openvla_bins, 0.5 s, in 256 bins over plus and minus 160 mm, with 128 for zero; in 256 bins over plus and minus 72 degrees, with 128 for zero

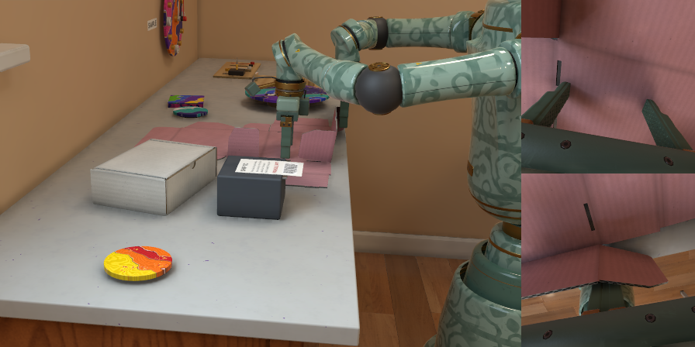R 207 -127 1635, -3 94 33, 12 -32 94, 0. L 60 -62 1491, -3 95 32, 10 -32 94, 95. Base. Camera 1285, 3 -95 -32

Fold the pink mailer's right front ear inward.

102 121 167 128 128 128 0 128 128 128 128 128 128 222 128 128 128
